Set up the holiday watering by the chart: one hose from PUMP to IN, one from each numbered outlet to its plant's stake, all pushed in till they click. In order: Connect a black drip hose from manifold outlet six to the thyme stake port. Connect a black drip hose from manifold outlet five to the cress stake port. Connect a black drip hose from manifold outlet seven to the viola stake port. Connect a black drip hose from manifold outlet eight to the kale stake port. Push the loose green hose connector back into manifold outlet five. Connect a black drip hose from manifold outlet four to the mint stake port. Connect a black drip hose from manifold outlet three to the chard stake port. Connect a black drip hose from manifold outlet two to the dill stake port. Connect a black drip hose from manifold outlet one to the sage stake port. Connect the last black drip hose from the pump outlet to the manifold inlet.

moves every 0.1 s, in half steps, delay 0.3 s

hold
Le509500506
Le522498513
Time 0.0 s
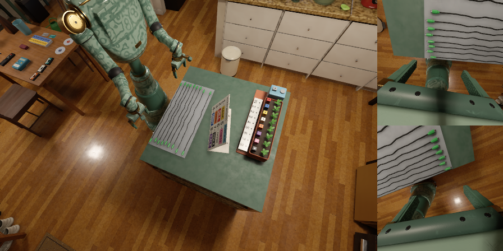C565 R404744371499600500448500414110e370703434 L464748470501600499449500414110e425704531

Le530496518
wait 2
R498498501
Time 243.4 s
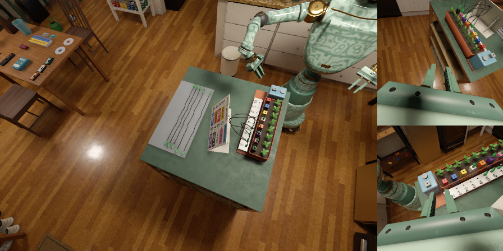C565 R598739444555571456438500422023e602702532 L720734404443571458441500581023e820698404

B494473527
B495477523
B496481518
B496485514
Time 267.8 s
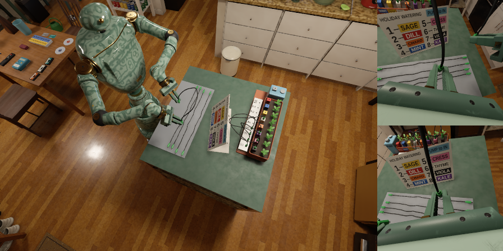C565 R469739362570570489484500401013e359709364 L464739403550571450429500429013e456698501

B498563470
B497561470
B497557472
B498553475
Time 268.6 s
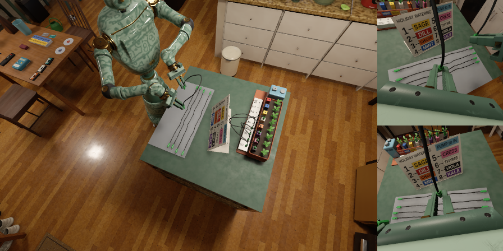C565 R471738389567570477467500405013e362709408 L473738430541570442418500443013e481698527

B499519491
B499511495
B499505496
B498506491
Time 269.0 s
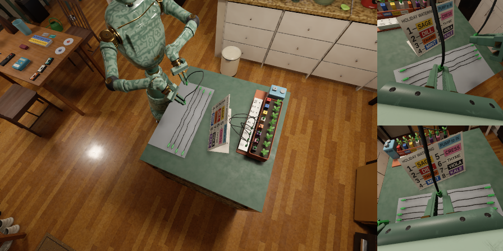C565 R472738396566570473462500407013e365709421 L476738437538571440415500447013e490698534

B496513481
B493521470
B491528461
B489535451
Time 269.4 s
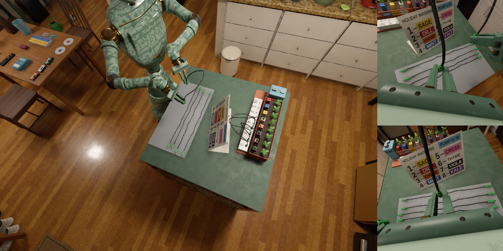C565 R471739397565570472461500408013e365709425 L476739438537571439414500449013e491698535

B487540442
B486545436
B486549431
B485553426
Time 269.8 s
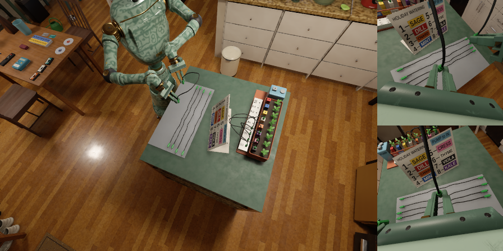C565 R459738400562570465451500413013e356709439 L468739440530571436409500458013e494698534

B484554424
B484554424
B485554425
L500500500 B485552427
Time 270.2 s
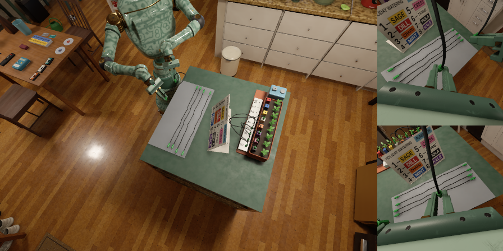C565 R437738407554570453434500425013e344709466 L455739445516571431403500477013e499698532

B486548432
B487544438
B488539445
B489533454
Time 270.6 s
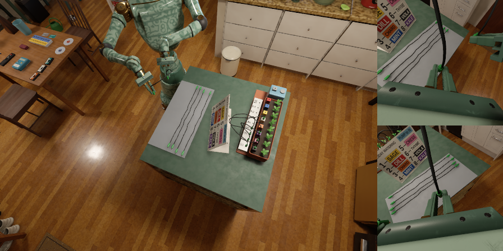C565 R416738420542570443419500441013e338709498 L441739453501571429400500499013e503698528

B491526464
B494518474
B497511484
B498505493
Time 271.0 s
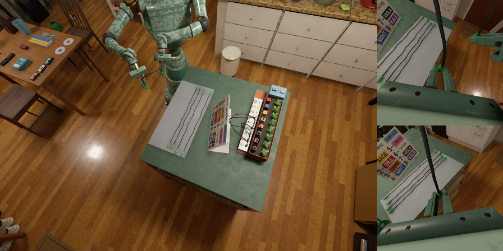C565 R402738433532570437411500455013e338709522 L433739461489571430401500516013e506698525

B498505493
B497511487
B495518477
B494525469
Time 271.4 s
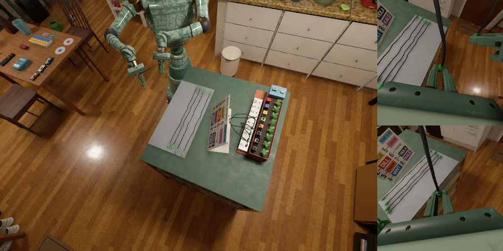C565 R398739437529570435408500460013e339709530 L430739464485571431402500521013e507698524

B492531461
B491537453
B490542446
B489547440
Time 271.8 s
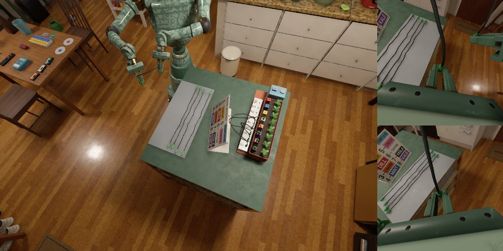C565 R395738443525570433406500465013e342709539 L428739467481571432404500527013e509698522

B488551436
B488554432
B488556430
B487558428
